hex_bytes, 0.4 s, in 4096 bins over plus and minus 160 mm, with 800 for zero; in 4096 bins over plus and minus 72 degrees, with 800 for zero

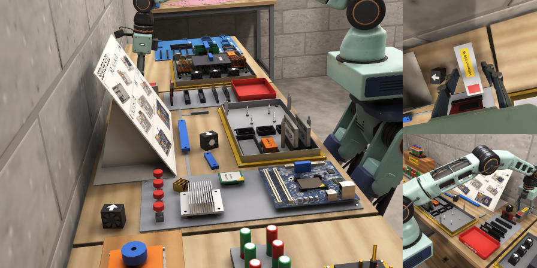R -240 460 1507, -17 98 -1, -10 0 99, 64. Base. Camera 511, -2 40 92, 100 6 0

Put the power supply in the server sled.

8017FE806801801800BDD800800800
